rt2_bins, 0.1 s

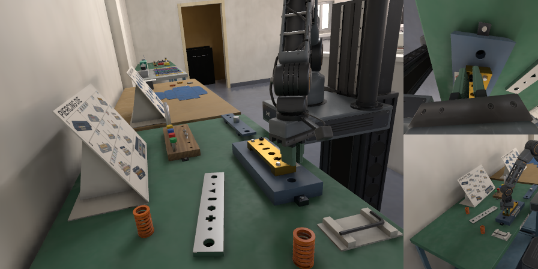R 298 346 78, 0 0 -100, 95 31 0, 12. Base. Camera 592 870 371, -14 -93 -34, -98 19 -11

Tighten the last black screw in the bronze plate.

0 129 128 128 127 127 87 255 128 128 128
